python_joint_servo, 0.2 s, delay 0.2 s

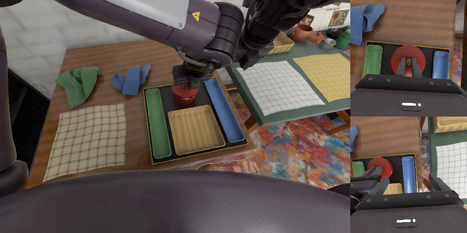R joints 138 47 -115 120 -74 16 -30, 476 -172 861, 33 7 -94, 20 -98 -1, 110. L joints 128 -3 -114 101 -70 8 23, 483 -41 789, 46 11 -88, 22 -98 -1, 16. Torso joints 475. Base. Head 0 60. Camera 121 -2 1169, 50 0 -87, 0 -100 0
right.servo_j([2.402, 0.826, -2.008, 2.087, -1.283, 0.279, -0.528])
right.gripper.move(0.110)
left.servo_j([2.242, -0.055, -1.982, 1.760, -1.228, 0.135, 0.410])
left.gripper.move(0.016)
torso.move(0.475)
base.move(0.000, 0.000, 0.000)
head.move(0.000, 1.046)

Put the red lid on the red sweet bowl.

left.servo_j([2.233, -0.055, -1.988, 1.764, -1.225, 0.125, 0.414])
left.gripper.move(0.011)
